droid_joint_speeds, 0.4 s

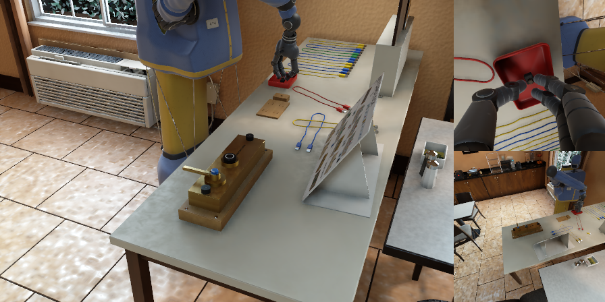R joints 125 25 -121 126 -49 26 16, 542 -2 38, -18 15 -97, -98 6 19, 11, tips 0 -17 176, 15 18 179, -15 15 178. Torso joints 487. Base. Camera 1619 -1611 816, -57 64 -52, 75 66 -1

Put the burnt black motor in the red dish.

[0.03, 0.01, 0.01, 0.00, 0.00, 0.03, 0.00, 0.91, 0.000, 0.000, 0.000, 0.000, -0.001, -0.002, 0.000, 0.003, -0.001, 0.001, 0.000, 0.000, 0.000]
